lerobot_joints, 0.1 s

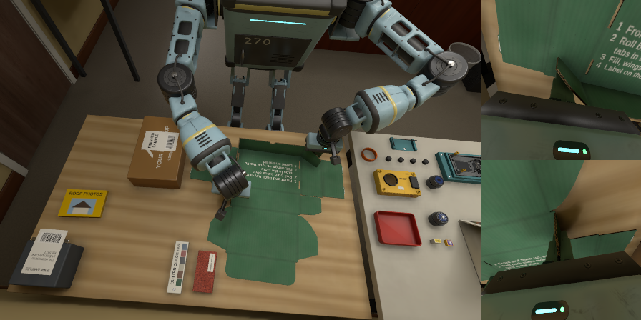R joints 104 9 -91 47 -87 91 -139, 592 -109 25, -26 3 -97, -8 -100 -1, 2. L joints 114 42 -110 113 -100 71 -110, 440 185 23, 0 0 -100, -5 -100 0, 0. Torso joints 405. Base. Camera 893 -110 805, -48 3 -88, -4 100 5
{"right_j1.pos": 104.4, "right_j2.pos": 9.4, "right_j3.pos": -90.6, "right_j4.pos": 46.7, "right_j5.pos": -86.9, "right_j6.pos": 90.6, "right_j7.pos": -138.6, "right_grip.pos": 2, "left_j1.pos": 114.3, "left_j2.pos": 42.0, "left_j3.pos": -109.5, "left_j4.pos": 113.2, "left_j5.pos": -100.3, "left_j6.pos": 71.4, "left_j7.pos": -109.8, "left_grip.pos": 0, "t1.pos": 404.7, "forward.pos": 0.0, "left.pos": 0.0, "turn_left.pos": 0.0}

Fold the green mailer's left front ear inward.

{"right_j1.pos": 104.6, "right_j2.pos": 9.6, "right_j3.pos": -90.6, "right_j4.pos": 47.1, "right_j5.pos": -86.9, "right_j6.pos": 90.7, "right_j7.pos": -139.0, "right_grip.pos": 1, "left_j1.pos": 115.3, "left_j2.pos": 37.8, "left_j3.pos": -109.9, "left_j4.pos": 108.5, "left_j5.pos": -98.1, "left_j6.pos": 70.7, "left_j7.pos": -110.7, "left_grip.pos": 1, "t1.pos": 403.5, "forward.pos": 0.0, "left.pos": 0.1, "turn_left.pos": 0.0}
